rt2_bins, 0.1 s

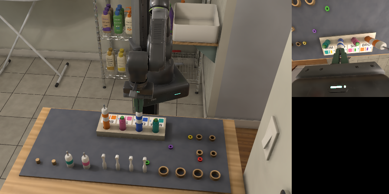R 383 -215 160, 0 0 -100, -43 -90 0, 4. Base. Camera 1273 -495 1026, -72 25 -65, 33 94 0

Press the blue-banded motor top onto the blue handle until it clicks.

0 128 128 125 128 128 128 255 128 128 128
